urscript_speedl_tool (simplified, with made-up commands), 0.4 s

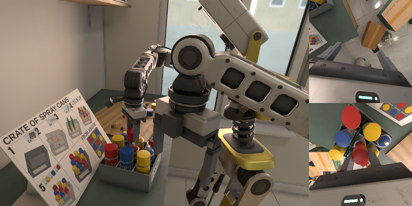R -57 403 658, 0 100 -1, -49 0 87, 42. L 64 258 327, 0 100 0, 68 0 -73, 110. Base. Camera 566, 2 38 92, 100 -6 0

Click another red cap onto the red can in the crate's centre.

right: speedl(in_tool([-0.002, -0.002, 0.072, -0.02, 0.00, 0.00]), a=5)
right: rq_move(179)
left: speedl(in_tool([0.000, 0.000, 0.000, 0.00, 0.00, 0.00]), a=5)
left: rq_move(0)
set_base([0.000, 0.000, 0.000])
